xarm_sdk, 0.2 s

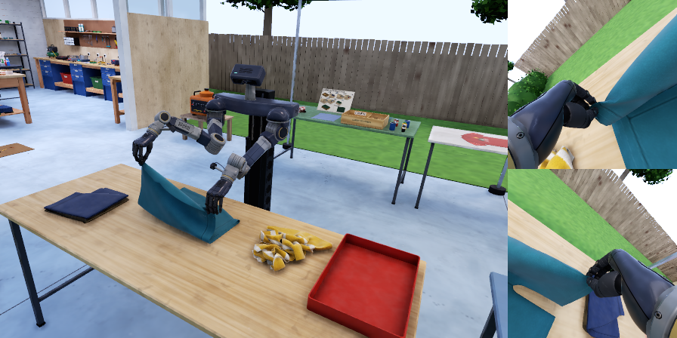R 671 -201 1067, 21 0 -98, 98 -1 21, 0, tips 17 48 121, 21 60 127, 3 54 125, -12 48 122, -27 50 109. L 685 219 940, 21 0 -98, -98 1 -21, 0, tips 19 -49 121, 22 -62 127, 3 -50 123, -12 -49 122, -28 -51 109. Base. Camera 1662 965 1627, -81 -46 -37, -51 86 4
right.set_servo_cartesian([671.4, -201.4, 1066.5, 167.8, 0.0, 89.4])
right.set_gripper_position(0)
right.move_thumb(16.7, 48.0, 121.1)
right.move_index(21.3, 59.7, 127.1)
right.move_middle(2.8, 54.2, 125.0)
right.move_ring(-12.2, 47.9, 122.0)
right.move_little(-27.3, 50.0, 109.1)
left.set_servo_cartesian([684.8, 219.1, 939.7, -167.7, 0.1, -90.3])
left.set_gripper_position(0)
left.move_thumb(18.5, -49.1, 120.6)
left.move_index(22.1, -61.9, 127.3)
left.move_middle(3.2, -50.4, 122.7)
left.move_ring(-12.1, -49.3, 121.7)
left.move_little(-28.0, -51.0, 109.0)
base.move(0.0, 0.0, 0.0)

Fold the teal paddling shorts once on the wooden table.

right.set_servo_cartesian([651.9, -202.0, 1065.1, 165.8, -0.1, 89.4])
right.move_thumb(21.6, 80.4, 99.9)
right.move_index(19.2, 29.3, 112.7)
right.move_middle(4.4, 43.3, 118.8)
right.move_ring(-12.2, 47.8, 122.0)
right.move_little(-27.2, 50.0, 109.1)
left.set_servo_cartesian([675.3, 218.9, 938.2, -165.7, 0.2, -90.3])
left.move_thumb(21.4, -80.1, 99.5)
left.move_index(19.0, -29.0, 112.2)
left.move_middle(4.4, -45.1, 119.1)
left.move_ring(-12.1, -49.7, 121.7)
left.move_little(-27.9, -51.0, 109.0)
base.move(-0.3, 0.0, 0.0)
